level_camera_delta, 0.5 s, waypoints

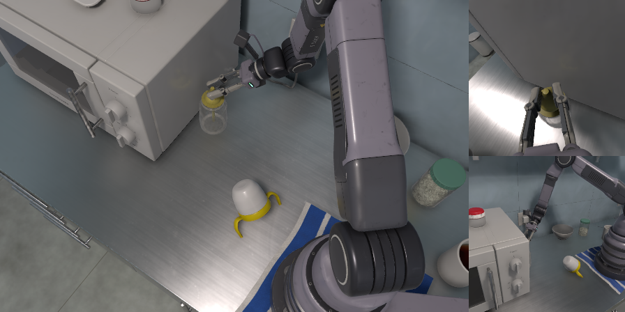R -25 730 560, -84 54 -3, -5 -1 100, 17. Camera 874, 2 88 47, 100 -2 0

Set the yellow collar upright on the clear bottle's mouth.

R528488479491498493564
